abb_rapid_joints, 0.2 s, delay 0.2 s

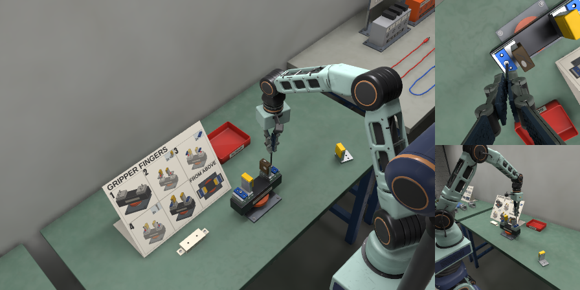R joints 27 31 26 94 -14 59 -158, 539 -72 242, 0 1 -100, 33 95 1, 4. Torso joints 428. Base. Camera -176 749 1426, 53 -43 -73, -68 -73 -6
MoveAbsJ [27.3,30.6,25.7,94.2,-14.3,58.8,-158.1], vmax, fine, tool0;
g_MoveTo 3.9;
Set_torso [427.9];
Set_base [0.0,0.0,0.0];

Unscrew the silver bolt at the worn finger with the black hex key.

MoveAbsJ [24.0,26.3,25.4,89.2,-10.8,67.4,-147.0], vmax, fine, tool0;
g_MoveTo 0.0;
